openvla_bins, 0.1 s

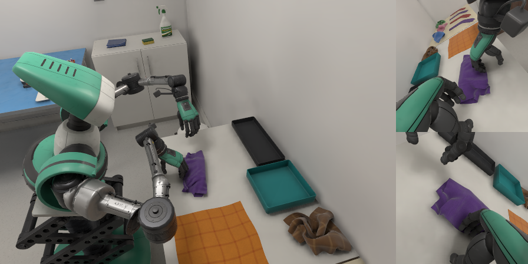R -105 163 1051, -12 79 60, 98 1 18, 48, tips 15 16 124, 21 78 125, 4 78 125, -13 79 122, -28 81 110. L -57 -4 1124, -3 78 62, -49 -55 67, 40, tips 15 -19 124, 21 -74 125, 4 -74 125, -13 -75 122, -28 -77 110. Base. Camera 802, -5 -78 -63

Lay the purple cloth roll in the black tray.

128 126 126 128 128 128 127 128 128 128 128 128 128 128 128 128 128 128 128 128 128 128 128 128 128 128 128 128 106 128 128 128 128 128 128 128 128 128 128 128 128 128 128 128 128 128 128
